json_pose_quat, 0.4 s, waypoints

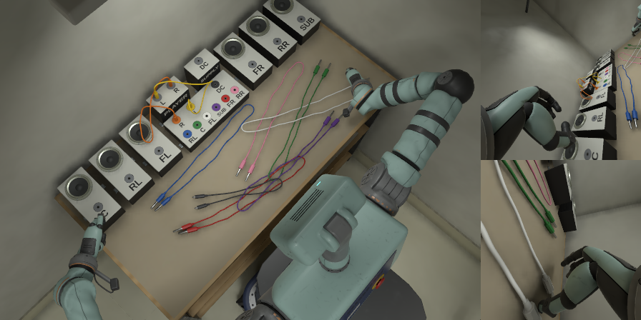R 382 -600 26, -5 -54 -84, 92 -36 18, 48, tips 13 -2 104, 12 80 105, 6 37 62. L 558 311 231, 32 -38 -87, -56 66 -50, 12, tips 14 -22 90, 14 -57 91, 5 -37 62. Base. Camera 134 244 1421, 23 -25 -94, -73 -68 0
{"right": {"position": [0.382, -0.600, 0.026], "rotation": [0.221, 0.805, 0.523, -0.172], "gripper": 0.048, "thumb": [0.013, -0.002, 0.104], "index": [0.012, 0.080, 0.105], "middle": [0.006, 0.037, 0.062]}, "left": {"position": [0.558, 0.311, 0.231], "rotation": [0.090, -0.333, 0.907, -0.241], "gripper": 0.012, "thumb": [0.014, -0.022, 0.090], "index": [0.014, -0.057, 0.091], "middle": [0.005, -0.037, 0.062]}, "base": [0.000, 0.000, 0.000]}

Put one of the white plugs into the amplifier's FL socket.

{"right": {"position": [0.375, -0.597, 0.026], "rotation": [0.220, 0.805, 0.523, -0.173], "index": [0.012, 0.080, 0.104], "middle": [0.005, 0.036, 0.062]}, "left": {"position": [0.558, 0.312, 0.231], "rotation": [0.087, -0.334, 0.907, -0.243], "gripper": 0.013, "index": [0.014, -0.058, 0.091], "middle": [0.005, -0.036, 0.062]}}
